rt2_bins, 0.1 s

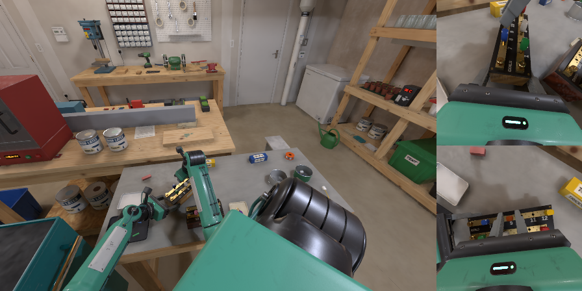R 577 -446 87, 49 -3 -87, -5 -100 1, 25. L 561 -347 27, -4 -87 -50, -100 5 -1, 75. Camera 105 -74 727, 45 -66 -60, -82 -57 0

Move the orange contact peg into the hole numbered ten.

0 128 128 128 128 128 128 254 128 128 128 128 128 128 128
